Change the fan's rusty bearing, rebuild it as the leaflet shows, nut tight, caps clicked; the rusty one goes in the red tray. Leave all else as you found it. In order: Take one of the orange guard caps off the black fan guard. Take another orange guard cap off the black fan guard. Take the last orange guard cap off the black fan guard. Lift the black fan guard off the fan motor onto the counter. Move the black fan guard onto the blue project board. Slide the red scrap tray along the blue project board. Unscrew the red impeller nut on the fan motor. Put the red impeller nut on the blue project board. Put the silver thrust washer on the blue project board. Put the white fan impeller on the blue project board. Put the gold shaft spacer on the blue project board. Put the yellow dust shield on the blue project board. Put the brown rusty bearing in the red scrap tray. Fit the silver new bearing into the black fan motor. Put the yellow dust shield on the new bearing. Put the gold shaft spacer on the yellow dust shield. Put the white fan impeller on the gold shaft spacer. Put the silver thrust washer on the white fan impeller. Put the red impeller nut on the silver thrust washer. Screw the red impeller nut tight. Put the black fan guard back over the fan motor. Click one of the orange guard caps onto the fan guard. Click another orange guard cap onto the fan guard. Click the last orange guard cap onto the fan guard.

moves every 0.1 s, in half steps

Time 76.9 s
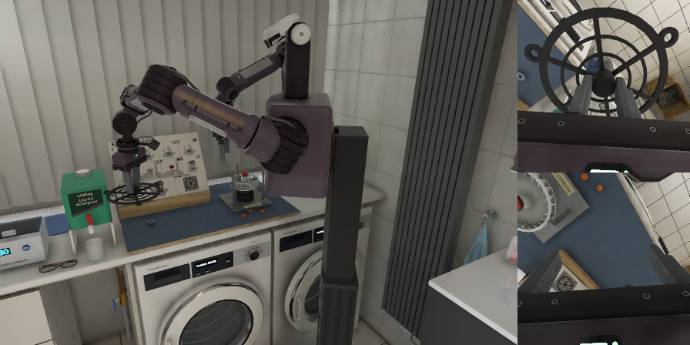C520 R466606596500600500492500400110e534504610 L402604500500600500473500404028e448519442

B498533460
B498536456
B499539452
B499542448
B499545444
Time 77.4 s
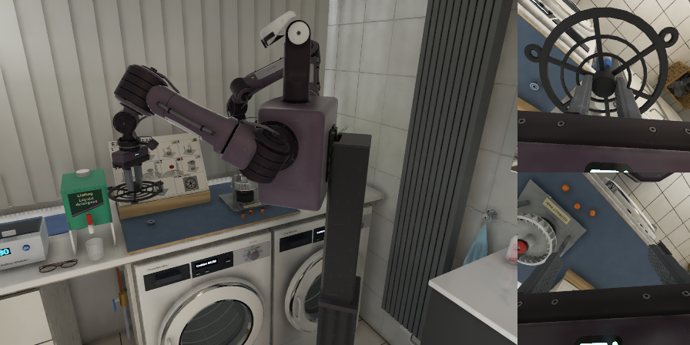C520 R482606588500600500474500403110e551504590 L401604505500600500457500410028e436519439

B498549440
B498552437
B499553435
B499556432
B499558429
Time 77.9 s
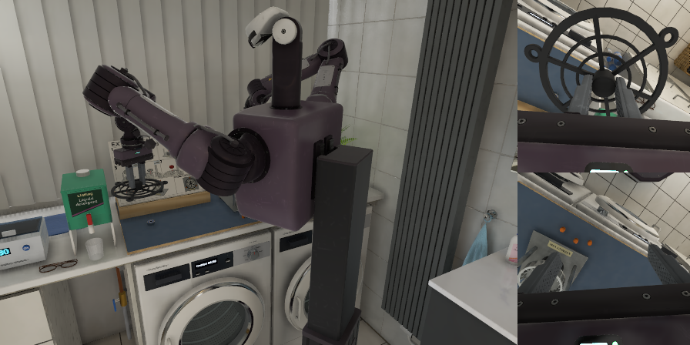C520 R500606571500600500451500413110e567504556 L402604511499600500436500423028e420519439

B499560426
B499562424
B499564423
B500565421
B500566419
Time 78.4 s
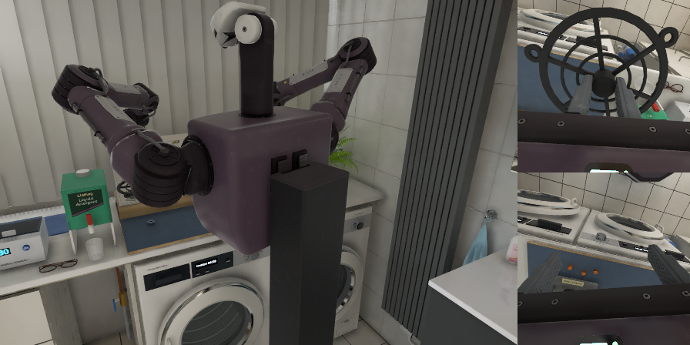C520 R516606546500600500428500431110e575504512 L404604517499600500416499446028e400519443

B499567418
B499568417
B500569415
B500569415
B500569415
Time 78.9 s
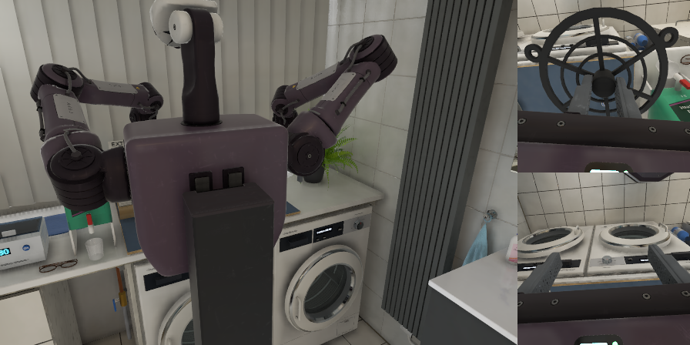C520 R524606515500600500409500458110e569504464 L409604524499600500403499475028e381520455

B500569416
B500569415
B499569416
B499568417
B499567417
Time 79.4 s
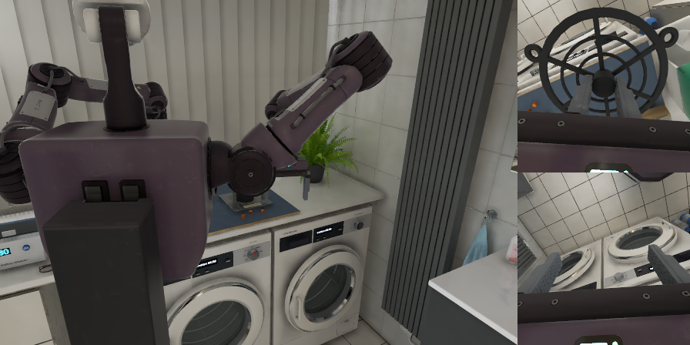C520 R521607483500600500401500489110e548504420 L415604528500600500400500508028e367520472

B500566419
B500565421
B499563423
B499562424
B499560427
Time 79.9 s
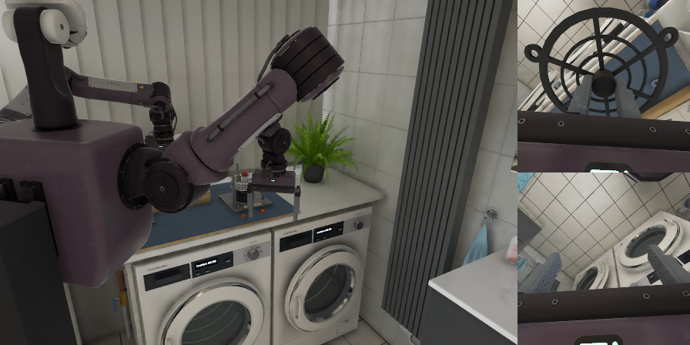C520 R510606456500600500402500520110e516504387 L422605531500600500407500538028e359520491

B499558429
B499555432
B499553435
B499551438
B498548441
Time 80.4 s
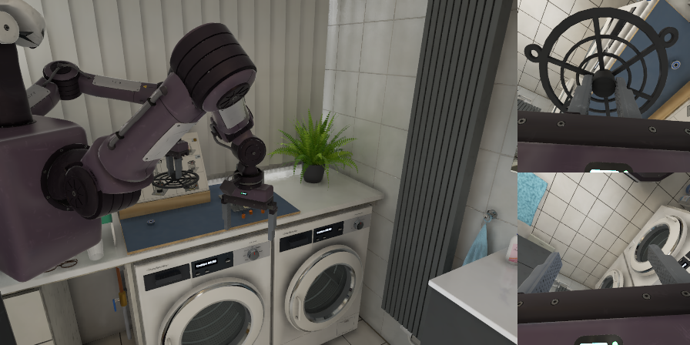C520 R494606435500600500410500544110e482504367 L428604531500600500420500560028e358519509

B498544445
B498542449
B499539452
B499536456
B499533460
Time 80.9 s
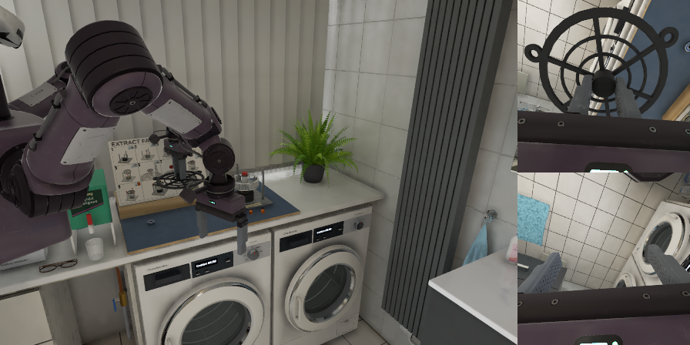C520 R480606424500600500420500560110e454504359 L432604530500600500432500574028e359519522

B498529465
B498525469
B499521473
B499518478
B499514483
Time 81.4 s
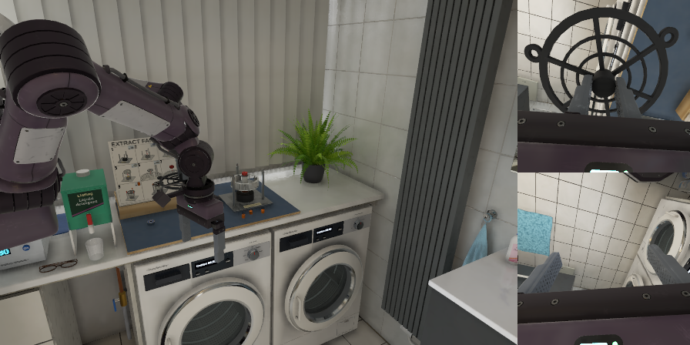C520 R468606418500600500428500570110e436504356 L435604529500600500443500582028e361519530

B499511487
B500507492
B500503496
hold
hold
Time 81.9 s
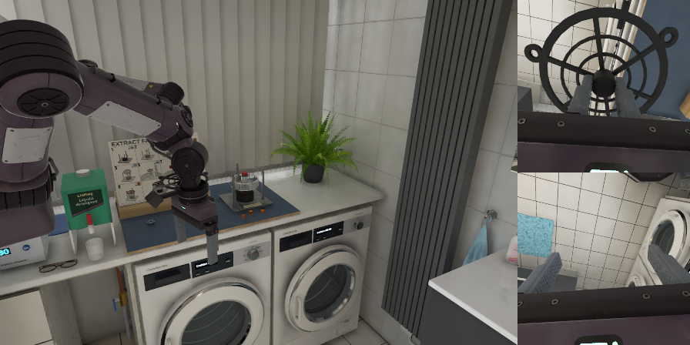C520 R466606417500600500430500572110e432504356 L436605529500600500445500584028e362519531

hold
hold
hold
L482484512500506486500
L468468524501514471500
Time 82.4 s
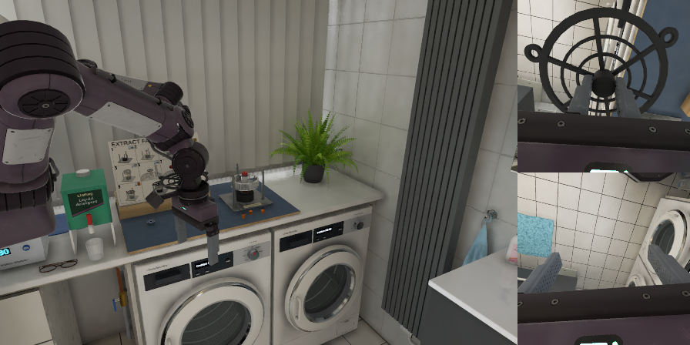C520 R466607417499600500430500572110e432504356 L435603529504600501447501585028e358519534

L453454535505520459500
L444446541508524454500
L439442545509526453500
L435442547511528454500e334536529
L428454552511528464500
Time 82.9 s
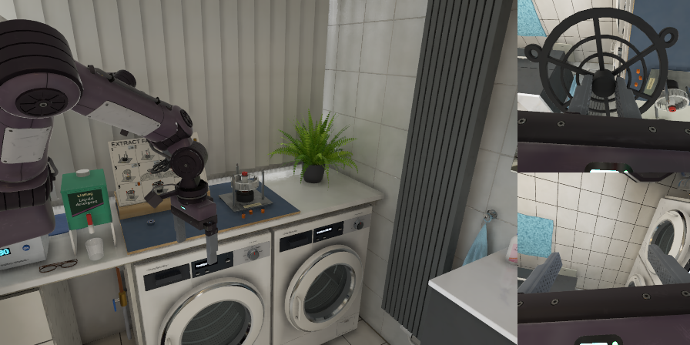C520 R466606417500600500430500572110e432504356 L420589541545589502471512595028e315523549

L425468554513526475500
L419484558514522488500
L416496563517518500500
L415502567527514507500
L415504572536508508500
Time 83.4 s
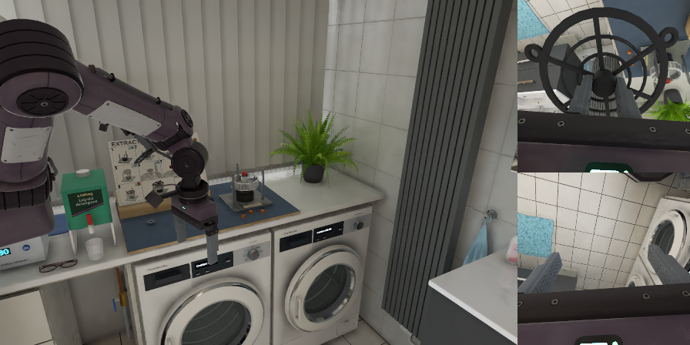C520 R466606417500600500430500572110e433504356 L399585558555583506493498600028e287539547

L415504575543504511500
L415504577548502512500
L417504578552500513500
L416504580555500512500
L414506579553502511500
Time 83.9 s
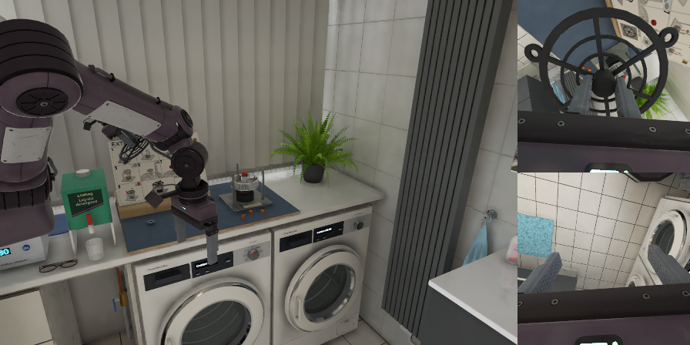C520 R466606417500600500430500572110e433504356 L376587580548577542498453588028e273555540

L415504575552504510500
L411506569549506510500
L410506564542508510500
L407510554529512511500e464576420
L407516544520516514500e475560431
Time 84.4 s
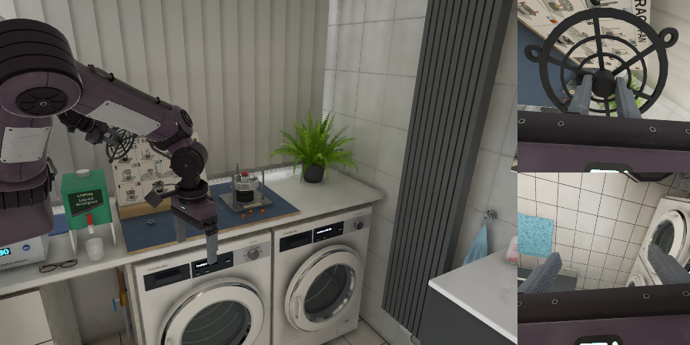C520 R466606417500600500430500572110e433504357 L352589599546559566510423563028e260577520

L406522536512518518500e483532448
L401528525504516525500e486512465
L400534517501514530500e490496480
L400540512497514535500
L401546508496514537500e481464489
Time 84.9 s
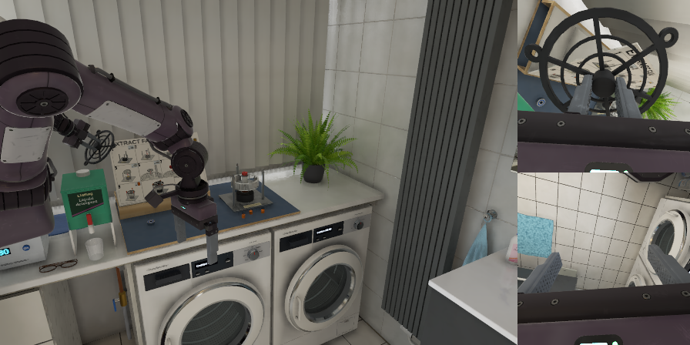C520 R466606417500600500430500572110e433504357 L325598606541568561538426556028e255581510

L405552506495514538500e481458492
L417564502492512539500e488466499
L434580500486508537500e496472512
L462596495477504533500e509468539
L487604491469500527500
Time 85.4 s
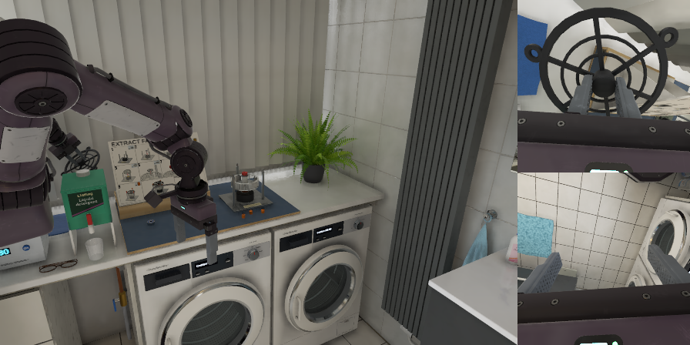C520 R465606417500600500430500572110e433504357 L305616608523583550564448557028e253571512

L500606490462500522500
L503606485456500520500
L504600483456498518500
L506590485460498515500
L506566487469500510500
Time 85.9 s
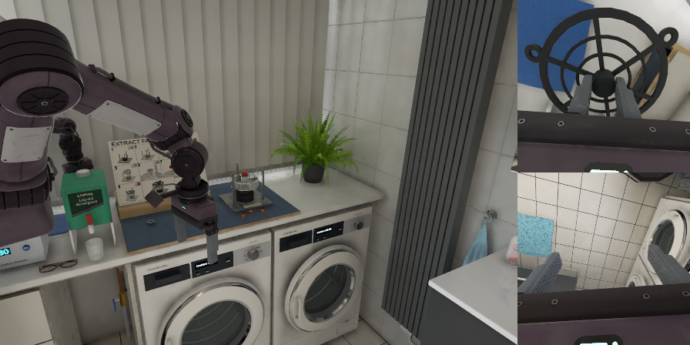C520 R466606417500600500430500572110e433504357 L305648605503599510571491570028e269558536

L504542491478500507500
L501520491
L500504493497500500500
hold
hold
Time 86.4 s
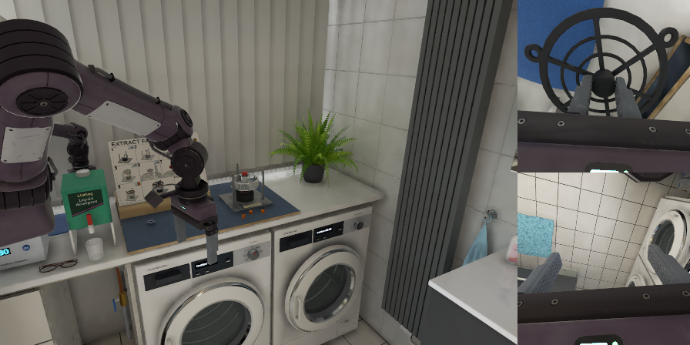C520 R466606417500600500430500572110e432504356 L306655604500600500571500571028e277555542

hold
hold
L504496498
L504496498
hold
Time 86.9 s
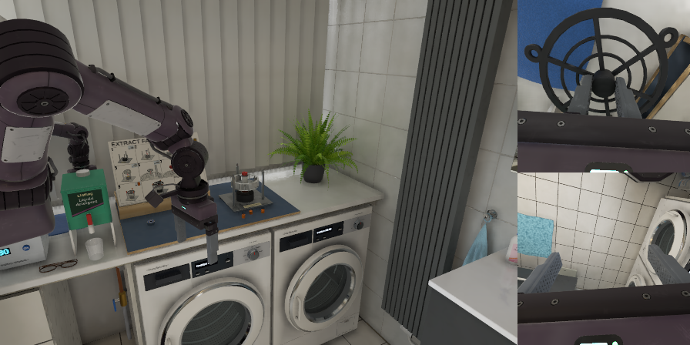C520 R466606417500600500430500572110e433504357 L307655604500600500571500570028e277555543

hold
hold
hold
L503522495501500498500
L506548495
L511562495502500497500
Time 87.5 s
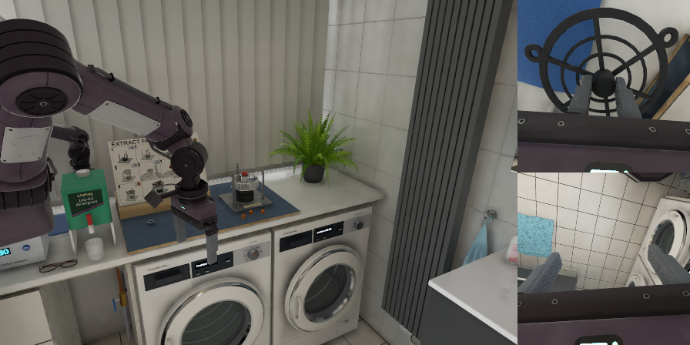C520 R466606417500600500430500572110e433504357 L307660604501600500571500571028e279555544

L517562500503500495500e530514516
L529556508503500495500e539518518
L541546515505500493500
L548528519505500493500
L545512520503500495500
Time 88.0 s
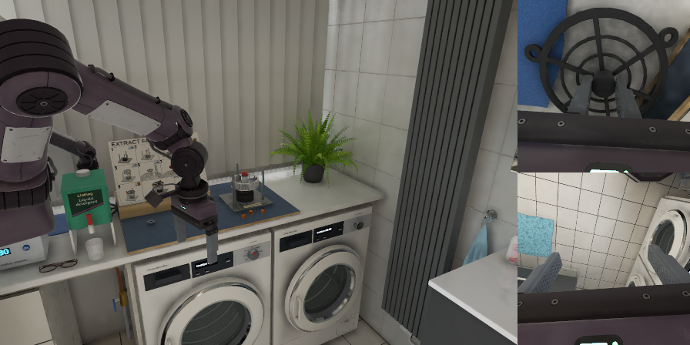C520 R466606417500600500430500572110e432504357 L316675607506600502571494570028e289559549

L537504517503500495500
L526502511
L520504507
L517508504
L509506501
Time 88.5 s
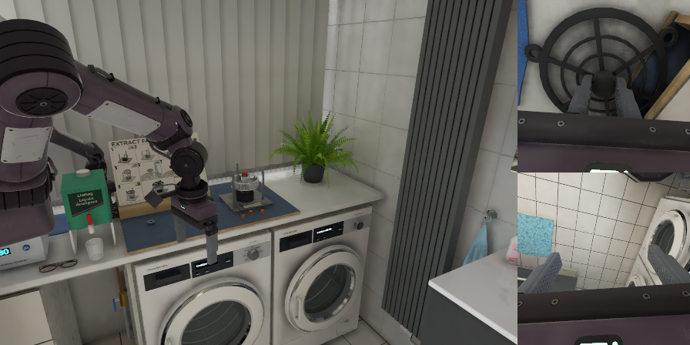C520 R466606417500600500430500572110e432504356 L324677611507600504571492570028e296562551

hold
hold
L498500499500500500516
hold
hold
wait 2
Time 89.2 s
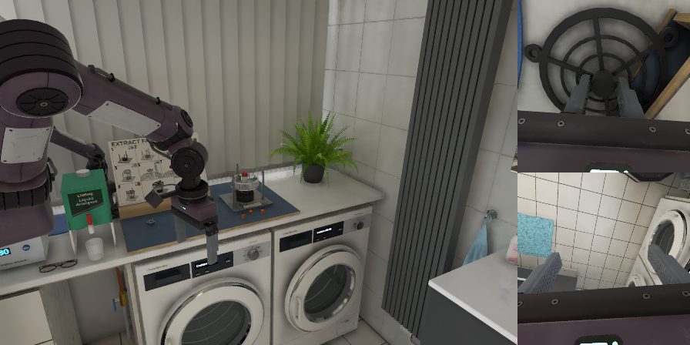C520 R466606417500600500430500572110e432504357 L324677611508600504571492570041e297562552

hold
L498492496
L495468494
L488440489500500503500
L463428476496500509500
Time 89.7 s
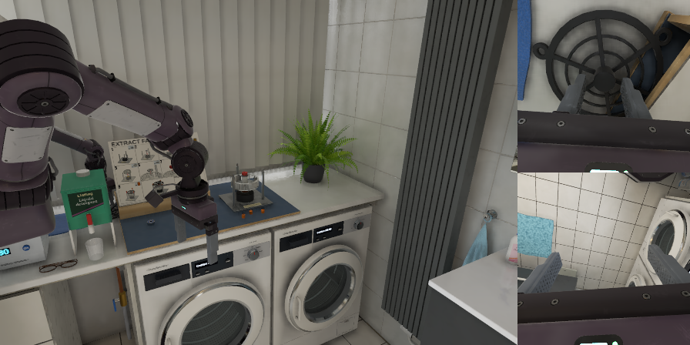C520 R466606417500600500430500572110e432504356 L323671610507600504571493570044e292559550

L439428461494500513500
L428434453494500508500
L424442451497500505500
L437456458
L457470467
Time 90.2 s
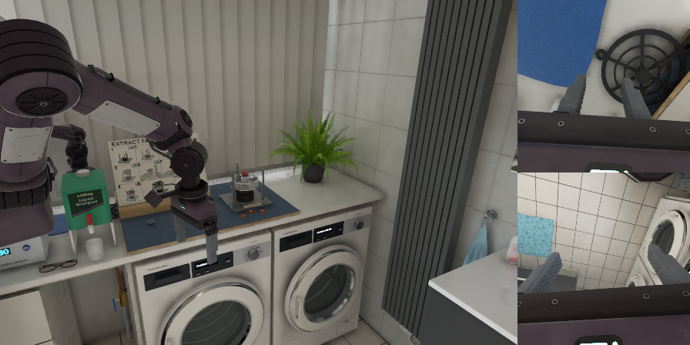C520 R465606417500600500430500572110e432504357 L305655600500600500571499570044e273556539

L480484481
hold
hold
hold
hold
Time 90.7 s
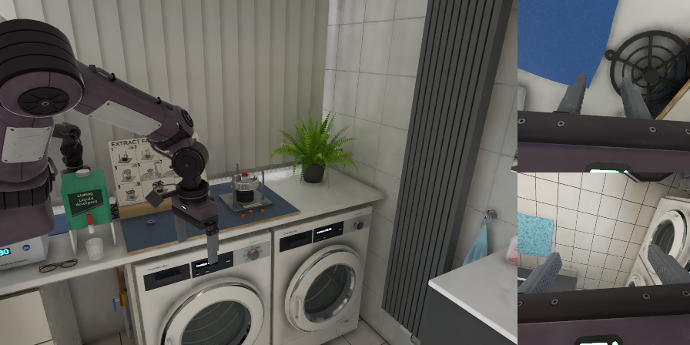C520 R466606417500600500430500572110e433504357 L303653598500600500571500570044e270556537

hold
L496496495
L495496497
hold
L500498497
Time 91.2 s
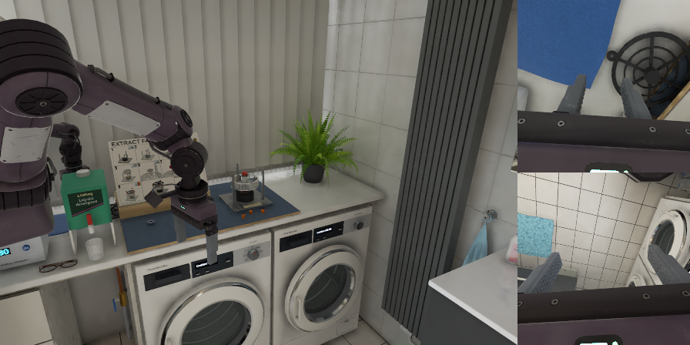C520 R466606417500600500430500572110e433504357 L302653597500600500571500570044e270556537

hold
hold
hold
L500500497501500498500
L502506501502502497500
